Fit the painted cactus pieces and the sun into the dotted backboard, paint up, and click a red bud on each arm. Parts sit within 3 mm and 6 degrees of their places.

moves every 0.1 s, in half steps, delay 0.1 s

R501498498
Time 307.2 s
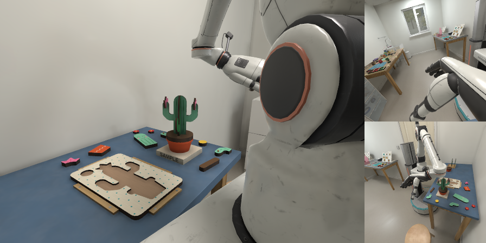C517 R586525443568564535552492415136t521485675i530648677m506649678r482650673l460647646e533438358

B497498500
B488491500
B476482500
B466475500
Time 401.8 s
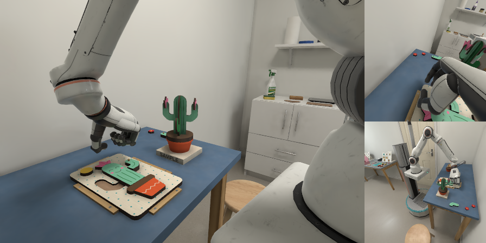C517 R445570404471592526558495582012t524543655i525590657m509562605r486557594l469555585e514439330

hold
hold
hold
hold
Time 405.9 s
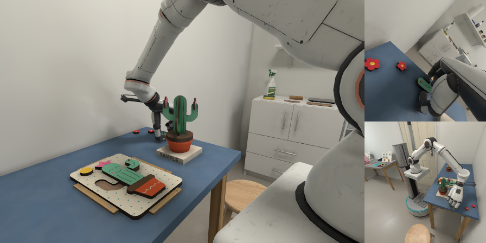C517 R489583458517598494558495582023t523536654i524598657m509562605r486557594l469555585e518461367

R503508499
R503508499t501499501
Rt502499501
hold
R501506498t502504501i500497500
R501494498t502505501i501495500
R503484499
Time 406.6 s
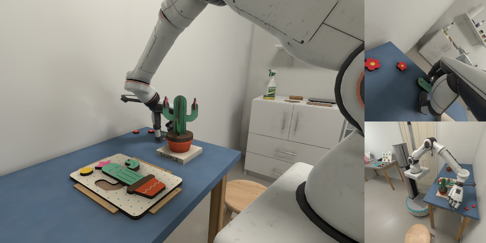C517 R489583458517598494557495582021t523537654i524596656m509562605r486557594l469555585e518461367

R503482499t500503500i500495500
Rt500502500i500496500
Ri500495500
Rt500502500i500495500
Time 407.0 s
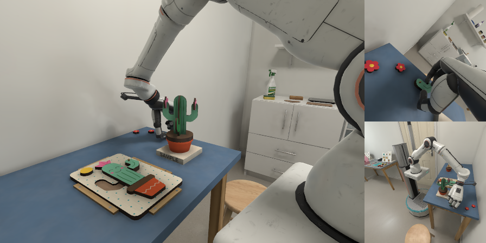C517 R490581458517598494557495582014t524541654i525591656m509562605r486557594l469555585e518460366

Rt500503500i500495500
Rt500504500i501495500
Rt500504500i500498500
Rt500502499i500497499m500500499r500500499l501500499
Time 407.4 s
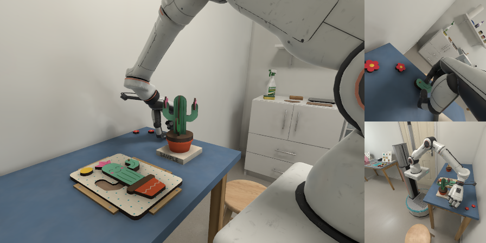C517 R490581458517598494557495582009t524544655i525586657m509562605r486557594l469555585e518460366

R501496498i501497498m500500497r500501497l501501497
R498480495t501504498i501495498m500500496r500500496l501501496
R488464488502500501500i501495498m500500495r500500496l500500496
R460458473505500503500t501505498i501495498m500500496r500500496l500501497
R433464454508500506500t501506498i501494498m500500496r500501496l500501497
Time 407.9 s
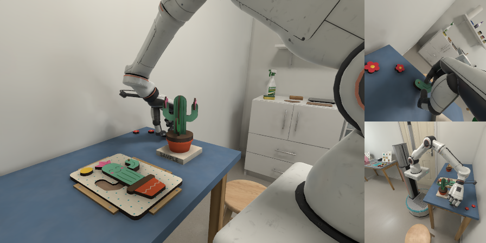C517 R487576456517598495558494581009t525543655i525586657m509562600r486557589l470556580e518456363

R418476440512500508500t501507497i501493497m500500496l501501497
R418488429514500509500t500508497m500500496r500501497l500501497
R427496425515500511500i501492496m500501497r499501497l500501497
R430496417515500516500t500509497i501491496m500501497r499501497
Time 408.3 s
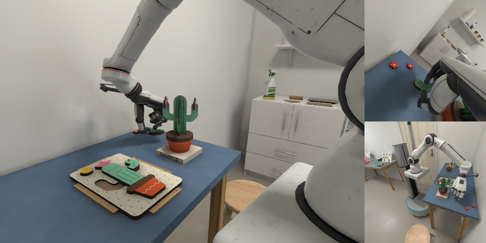C517 R469572443510599505558490581009t525543655i525585657m509562595r486558585l469558576e512452353

R439496412511500514500
R446494407509498515500t501511496i502490496m500501497r500502498l500501498
R456496405503498512500
R460496400i502490495m500501498r500502497l500501498
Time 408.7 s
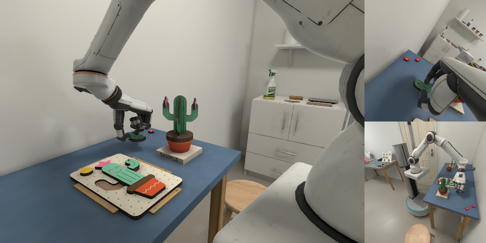C517 R455571424500599514559489580010t524543655i525585657m509564591r486560582l469559574e510447341

R469496400493500501500
R477496397487500499500
R486494397484498492500
R492494397484498488500
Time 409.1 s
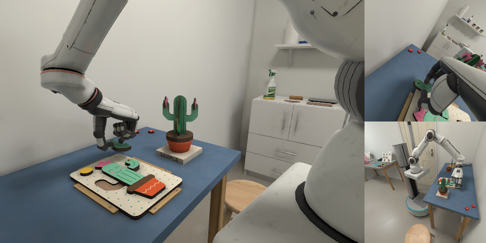C517 R449570404498599511559492580010t524544655i525585657m509564590r486561580l469559572e508445334

R504496396483500485500
R515498397482500483500
R524500401484500482500
R528504410487500485500
